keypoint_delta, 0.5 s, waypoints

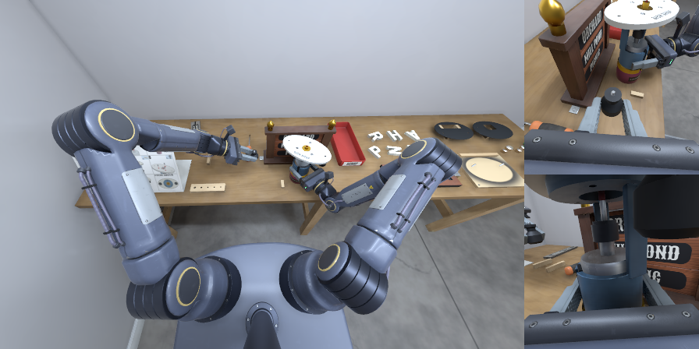R 170 641 475, -54 4 84, 84 0 54, 77. L -41 577 479, 81 56 18, 21 0 -98, 30. Base. Head -3 56. Camera 728, 0 83 55, 100 0 0

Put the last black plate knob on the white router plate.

R529497527467499425409497459 L574488504491500465517500407 B500500500 E498498
